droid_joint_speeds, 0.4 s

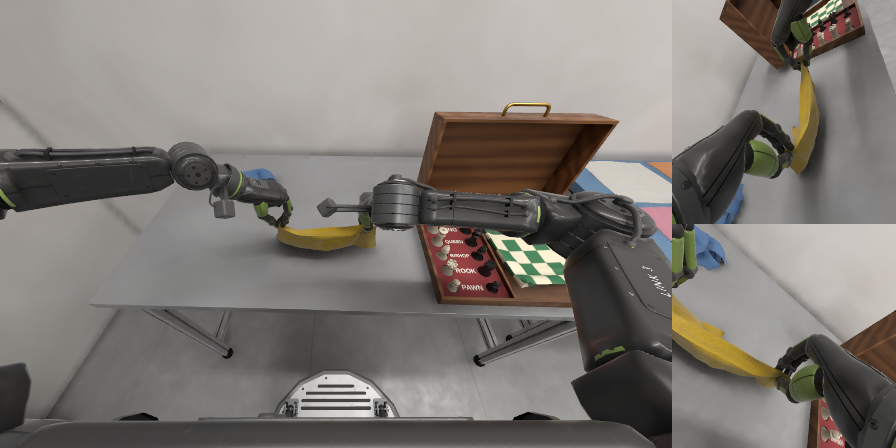R joints 80 34 -84 124 43 -94 87, 454 -73 113, 7 -1 -100, 100 -1 7, 0, tips 15 41 123, 24 56 125, 6 56 125, -10 43 56, -22 42 51. L joints 112 52 -120 110 103 -36 -8, 468 142 117, 2 -1 -100, -51 86 -2, 0, tips 16 -42 123, 23 -54 125, 7 -54 124, -10 -43 56, -22 -41 51. Torso joints 345. Base. Head 0 49. Camera 101 1 531, 66 0 -75, 0 -100 0

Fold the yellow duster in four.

[0.07, 0.05, 0.07, -0.09, 0.11, 0.05, -0.14, 1.00, 0.000, 0.000, 0.000, 0.000, 0.000, 0.000, 0.000, 0.000, 0.000, 0.000, 0.000, 0.000, 0.000, 0.000, 0.000, 0.18, -0.06, -0.10, 0.14, -0.68, -0.02, 1.23, 1.00, 0.000, 0.000, 0.000, 0.000, 0.000, 0.000, 0.000, 0.000, 0.000, 0.000, 0.000, 0.000, 0.000, 0.000, 0.000, 0.000, 0.000, 0.000, 0.000, 0.00, 0.00]
